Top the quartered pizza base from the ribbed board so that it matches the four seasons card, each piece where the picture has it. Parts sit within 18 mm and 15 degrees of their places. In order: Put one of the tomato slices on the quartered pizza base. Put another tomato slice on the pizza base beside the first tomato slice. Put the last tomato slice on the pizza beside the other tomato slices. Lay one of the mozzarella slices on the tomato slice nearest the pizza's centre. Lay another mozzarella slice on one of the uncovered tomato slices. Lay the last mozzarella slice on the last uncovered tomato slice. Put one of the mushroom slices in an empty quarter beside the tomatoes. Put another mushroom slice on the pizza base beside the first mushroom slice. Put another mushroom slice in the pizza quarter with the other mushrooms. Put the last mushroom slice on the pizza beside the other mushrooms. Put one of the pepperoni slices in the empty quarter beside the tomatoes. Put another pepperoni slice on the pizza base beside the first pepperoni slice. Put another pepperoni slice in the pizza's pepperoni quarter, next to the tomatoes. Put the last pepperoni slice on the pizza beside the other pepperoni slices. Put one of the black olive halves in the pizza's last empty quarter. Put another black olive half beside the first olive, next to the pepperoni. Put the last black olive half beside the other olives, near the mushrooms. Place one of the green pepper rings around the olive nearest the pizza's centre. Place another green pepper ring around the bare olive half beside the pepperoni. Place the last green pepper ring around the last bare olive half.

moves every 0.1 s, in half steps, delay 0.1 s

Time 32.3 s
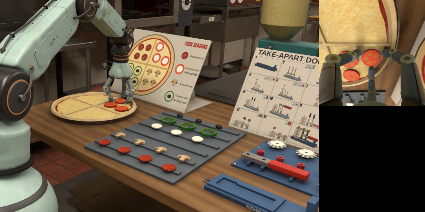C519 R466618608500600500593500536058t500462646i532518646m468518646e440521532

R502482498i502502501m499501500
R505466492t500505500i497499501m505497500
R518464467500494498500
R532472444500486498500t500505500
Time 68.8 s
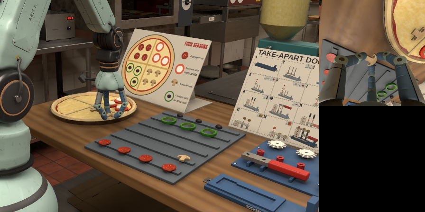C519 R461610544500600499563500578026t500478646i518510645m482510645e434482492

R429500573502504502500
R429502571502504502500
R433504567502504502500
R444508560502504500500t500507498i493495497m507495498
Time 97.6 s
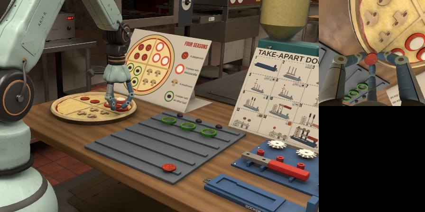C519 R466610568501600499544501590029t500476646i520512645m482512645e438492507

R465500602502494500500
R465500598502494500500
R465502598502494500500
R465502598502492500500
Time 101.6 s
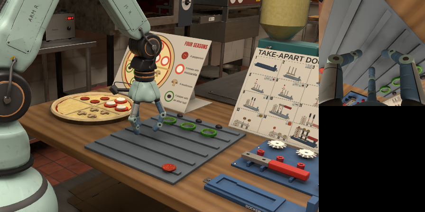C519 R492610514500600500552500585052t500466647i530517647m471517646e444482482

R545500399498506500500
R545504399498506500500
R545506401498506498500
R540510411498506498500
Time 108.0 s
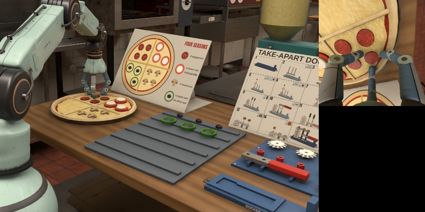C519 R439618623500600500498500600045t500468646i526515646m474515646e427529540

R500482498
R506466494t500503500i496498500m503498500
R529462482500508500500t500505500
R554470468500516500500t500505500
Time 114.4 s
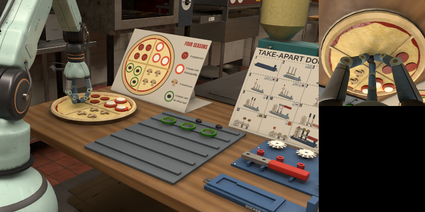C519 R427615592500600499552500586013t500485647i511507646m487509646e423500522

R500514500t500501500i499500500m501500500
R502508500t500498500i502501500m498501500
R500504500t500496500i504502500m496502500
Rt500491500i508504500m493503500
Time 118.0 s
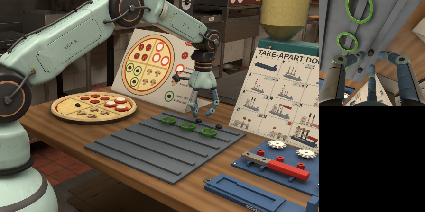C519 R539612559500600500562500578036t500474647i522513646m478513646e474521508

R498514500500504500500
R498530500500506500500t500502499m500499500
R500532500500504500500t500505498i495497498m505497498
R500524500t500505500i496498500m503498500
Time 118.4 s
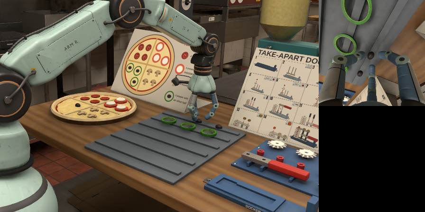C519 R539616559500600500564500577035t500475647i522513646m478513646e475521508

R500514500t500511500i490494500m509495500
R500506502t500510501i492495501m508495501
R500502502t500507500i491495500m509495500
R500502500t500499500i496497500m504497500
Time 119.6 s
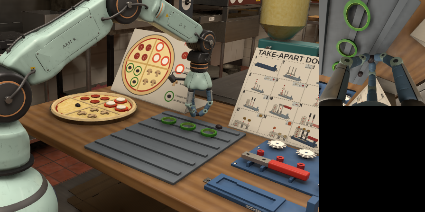C519 R534612560500600500565500576013t500485647i512507646m487509647e472518508

R403492535
R397498537
R395500537
R395500537
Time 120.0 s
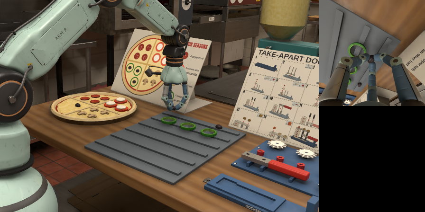C519 R513610568501600500565499576013t500485647i512507646m488508646e462509510

R397500537500498502500
R397500537
R395500535
R397500537
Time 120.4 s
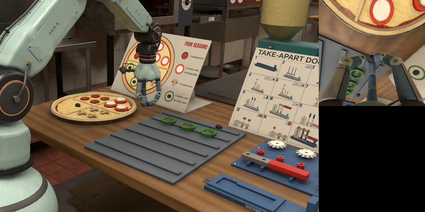C519 R490610576501600500564500577013t500485647i512507646m488508646e451503513

R397500537t500510496m509492495
R397500537
R397500537
R395500537500498502500
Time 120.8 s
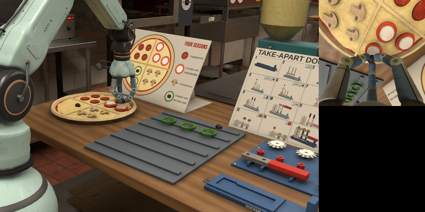C519 R467610584501600500564499577013t500486647i512507646m487508646e440500516

R395500537
R395500537
R395500537
R397500537
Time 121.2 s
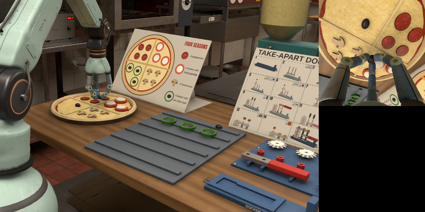C519 R441610594501600500563500577013t500486647i512507646m487508646e428501521

R397500537
R410504532500498502500
R422510527
R444518520
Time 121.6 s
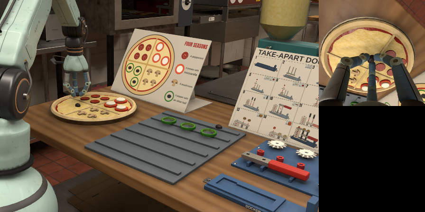C519 R423611600501600500563500578013t500486647i512507646m487508646e421503525

R465524514
R484526505
R496524502t500508496i494494496m507494496
R500518500t500503499i498498499m502498499
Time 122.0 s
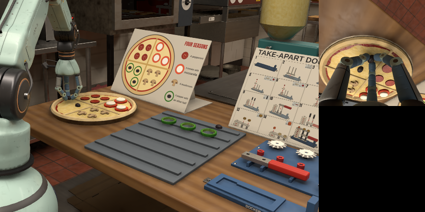C519 R416616602500600500563500578013t500486647i512507646m487508646e417507528

R500512500t500499500i501501500m499501500
R500506500t500497500i503502500m497502500
Rt500495500i504502500m496502500
Rt500490500i508504500m492503500
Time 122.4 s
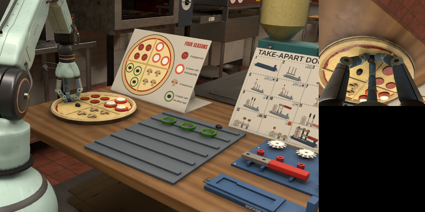C519 R416618602500600500562500578017t500484647i514508646m485510647e417508529

Rt500490500i506503500m492503500
Rt500491500m492503500
R500498500t500494500m494502500
R502482498t500497500m497501500
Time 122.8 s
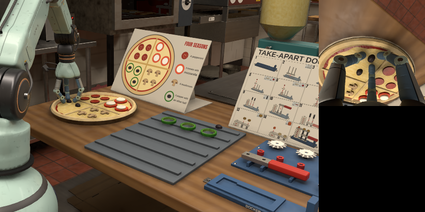C519 R416618602500600500562500578033t500475646i520512646m478512646e417508529

R508466497t500501499i498499499m501499499
R533464486t500502500i499499500m503499500
R560470476500498500500i501501500m502500500
R582484468t500500501i503502501m500501501
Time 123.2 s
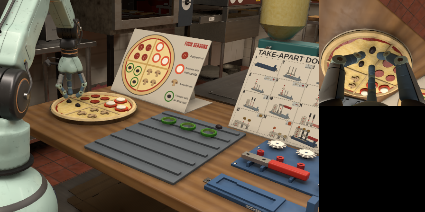C519 R423611600500600500562500578033t500474646i519511646m478512646e420503525

R595494463
R599498461
R599500461500498498500
R599500461i501500500
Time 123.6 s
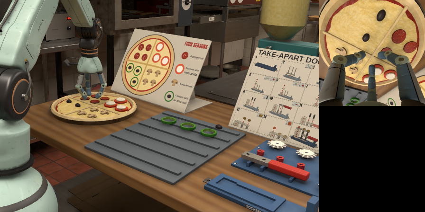C519 R441610592500600500562500579035t500474647i522513647m478513647e427500521

R597500461
R599500461498498500500
R599500461
R599500461
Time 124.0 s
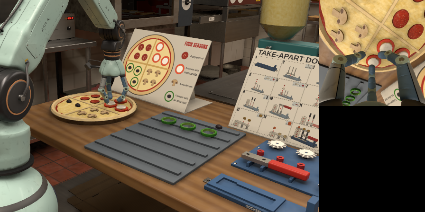C519 R463610583499600500560500580036t500474647i522513647m477513647e437499516

R597500461500500498500
R597500461500498498500
R599500461
R599500461
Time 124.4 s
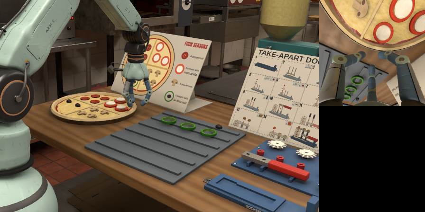C519 R485610575499600500560500580036t500474647i522513647m477513647e446500512

R597502461
R599500461500498498500
R599500461
R599502461
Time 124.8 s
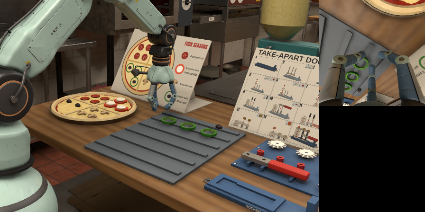C519 R507610566500600500559500581036t500474647i522513647m477513647e456503509

R597500461498498498500
R597500461
R599500461
R599502461
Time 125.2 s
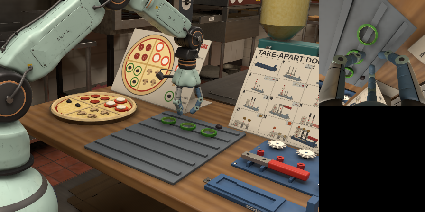C519 R528610557500600500558500581036t500474647i522513647m477513647e466510507

R595506461500498498500
R587508464
R574508471
R556506480500498498500
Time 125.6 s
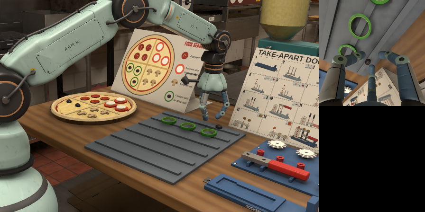C519 R548611549500600500557500582036t500474647i522513647m477513647e478521504

R537504487
R517500493
R504500496500500500500
hold
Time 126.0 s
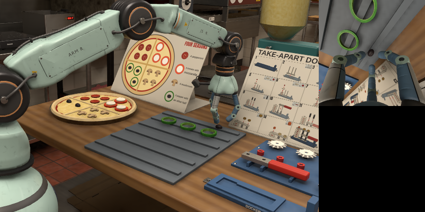C519 R555612546500600500557500582036t500474647i522513647m477513647e483528502

hold
R498516502
R498530502t500501500i499499500m501499500
R500532502t500505498i495497498m505497498
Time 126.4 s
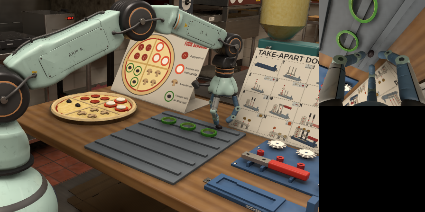C519 R555614546500600500557500583036t500474647i522513647m477513647e483528503

R500524500t500505500i496498500m504498500
R498516500t500512500i490494500m510494500
R500508500t500510501i491495501m509495501
Rt500505500i495498500m505497500
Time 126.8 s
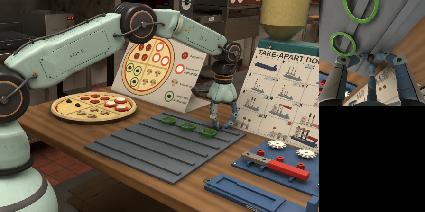C519 R555618547500600500557500583021t500482647i516510647m484510647e484530503

R500502498t500503498i496497497m504498497
Rt500504496i495495495m504497496
Rt500504497i495495496
R500498500t500506498i493494497m506495498
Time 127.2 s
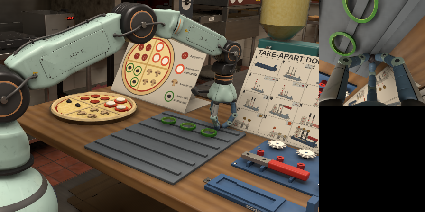C519 R555619547500600500557500582015t500484646i513509646m487508645e484530503

R498482500t500507498i493493497
R492464501i492493497m507494497
R466460506t500508497i491492496m508494496
R439466514500502500500t500509496i491492495m509494495
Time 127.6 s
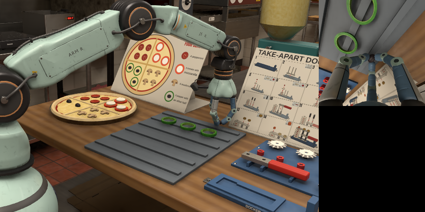C519 R553614547500600500557500582013t500485646i512508646m488507646e483528503

R414478522
R402492525500502500500
R396498525
R396500525500502502500
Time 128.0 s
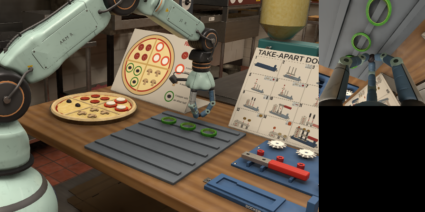C519 R534610551501600500558499582013t500485646i512508647m488507646e472513503

R396500525
R396500525500502502500
R396500525
R396500525500502502500
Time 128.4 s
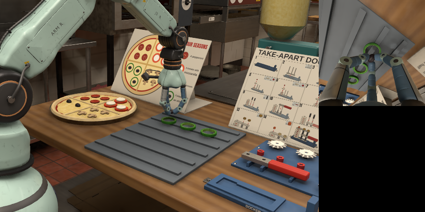C519 R508610558501600500559499581013t500485646i512508647m488507646e457500505

R396500525
R394500525500502502500
R394498525
R396500525500502502500
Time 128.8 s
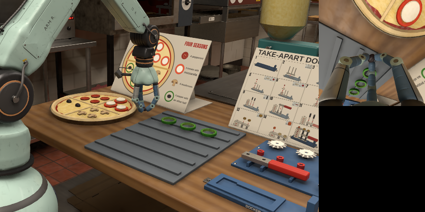C519 R487610562501600500560500580013t500485646i512508647m488507646e448495505

R396500525
R396500525i491492494m507494495
R394500525500502502500
R394500525
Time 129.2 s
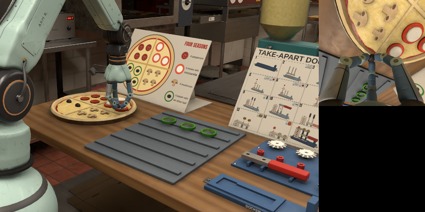C519 R464610568501600500561500579013t500485646i512508646m488507646e438492506

R396500525500502502500
R396500525
R396500525
R396500525500502502500
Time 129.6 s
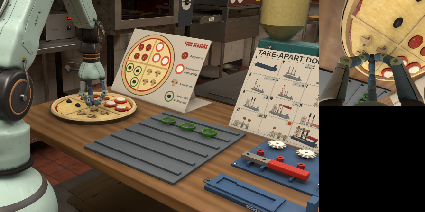C519 R441610573501600500562500579013t500485646i512508646m488506645e429490508

R408504522
R420508518i492492495m507494496
R443518514502502502500
R463526509
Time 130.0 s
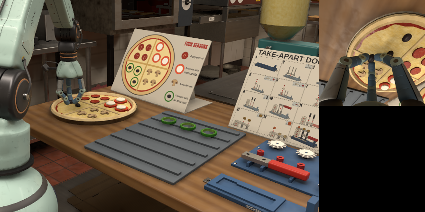C519 R422611578501600500563500578013t500485646i512508646m488506645e421491512

R484526505
R494524502t500507497i494493496m506496497
R500518498500500500500t500502499i498498499m502498499
R500510500t500499500i501501500m499501500
